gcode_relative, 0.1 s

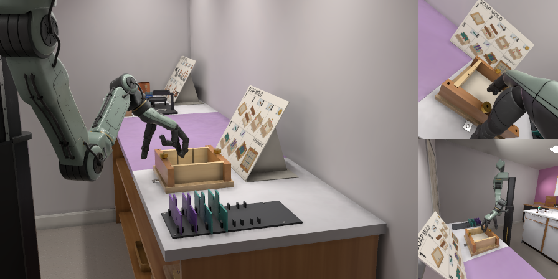R 34 593 98, 0 0 -100, 73 68 0, 105, tips 20 -10 148, 27 114 152, 6 116 150, -14 48 80. Base. Camera 984 -833 559, -46 85 -24, 88 48 -1

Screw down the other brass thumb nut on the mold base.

G91 G1 X0.0 Y0.0 Z0.0 A0.0 B0.0 C0.0 S115.2
M100 (middle) 0.0 4.3 -0.7
